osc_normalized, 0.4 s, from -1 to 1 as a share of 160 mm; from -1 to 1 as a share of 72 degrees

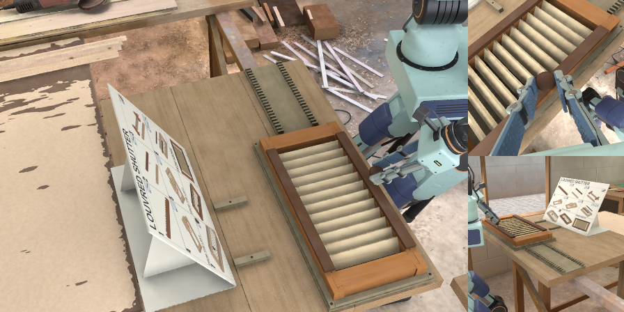R 197 299 96, 60 -27 -76, -33 -94 8, 30. Camera 548 1135 1056, -2 -69 -73, -100 5 -2

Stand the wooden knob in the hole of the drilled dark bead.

[-0.002, 0.005, -0.025, -0.019, -0.024, 0.000, 0.74]
